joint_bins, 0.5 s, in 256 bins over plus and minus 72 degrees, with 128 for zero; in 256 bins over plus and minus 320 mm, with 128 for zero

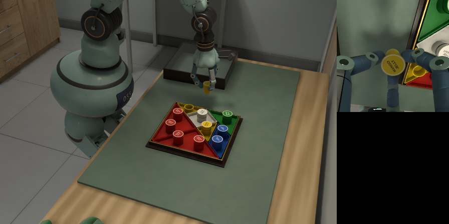R joints -3 13 128 1 24 111, 373 23 106, 10 2 -99, -33 -94 -5, 28, tips 0 -22 146, 20 11 146, -18 11 146. Torso joints 239. Base. Camera 675 -1141 857, -29 75 -59, 93 37 0

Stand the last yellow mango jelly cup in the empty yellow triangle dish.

147 128 141 141 116 106 23 128 128 128 128 128 128 128 128 128 128 128 128 128
